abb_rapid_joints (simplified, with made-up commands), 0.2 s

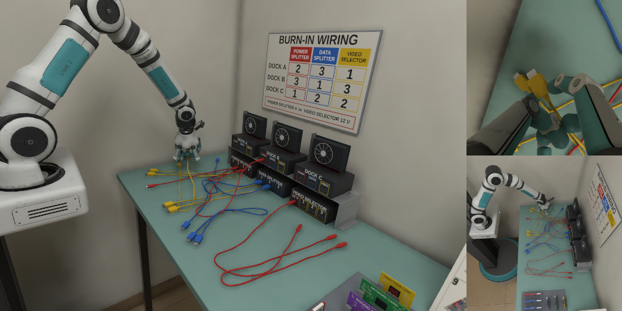R joints -17 31 109 39 25 106, 604 240 867, 23 35 -91, -49 -76 -42, 38, tips 0 28 100, 16 -2 145, 16 22 108, -16 22 108, -16 -2 144. Torso joints 632. Base. Camera 111 -751 1305, 56 75 -36, 81 -58 6
MoveAbsJ [-17.1,31.2,108.8,39.2,25.4,106.2], v10, fine, tool0;
g_MoveTo 38.4;
Set_thumb [0.0,27.8,100.4];
Set_index [15.8,-2.0,144.5];
Set_middle [15.8,22.1,108.2];
Set_ring [-15.7,21.6,107.9];
Set_little [-15.6,-2.1,144.4];
Set_torso [632.1];
Set_base [0.0,0.0,0.0];

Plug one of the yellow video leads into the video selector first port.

MoveAbsJ [-13.2,25.8,114.9,41.4,23.1,107.3], v300, fine, tool0;
g_MoveTo 38.8;
Set_thumb [0.0,28.5,100.0];
Set_index [-2.0,-1.0,134.0];
Set_middle [15.7,22.1,108.2];
Set_ring [-16.0,21.8,108.1];
Set_little [2.2,-1.2,133.6];
